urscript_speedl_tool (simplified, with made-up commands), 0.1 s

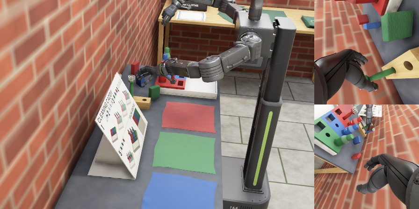R 88 723 2297, -38 91 19, -46 0 -89, 50, tips 12 8 104, 20 71 106, 6 71 105, -8 34 55, -18 32 50. L -45 859 1723, -77 59 -25, 31 0 -95, 65, tips 12 -1 104, 18 -78 106, 4 -78 106, -10 -78 102, -23 -79 90. Base. Camera 996, 2 50 87, 100 -4 0

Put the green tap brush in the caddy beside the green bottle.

right: speedl(in_tool([0.000, 0.000, 0.000, 0.00, 0.00, 0.00]), a=5)
right: rq_move(96)
right: set_thumb([0.000, 0.000, 0.000])
right: set_index([0.000, 0.000, 0.000])
right: set_middle([0.000, 0.000, 0.000])
right: set_ring([0.000, 0.000, 0.000])
right: set_little([0.000, 0.000, 0.000])
left: speedl(in_tool([-0.009, -0.005, 0.049, 0.00, 0.00, 0.00]), a=5)
left: rq_move(75)
left: set_thumb([0.000, 0.000, 0.000])
left: set_index([0.000, 0.008, 0.009])
left: set_middle([0.000, 0.017, 0.008])
left: set_ring([0.000, 0.010, 0.000])
left: set_little([0.000, 0.000, 0.000])
set_base([0.000, 0.000, 0.00])
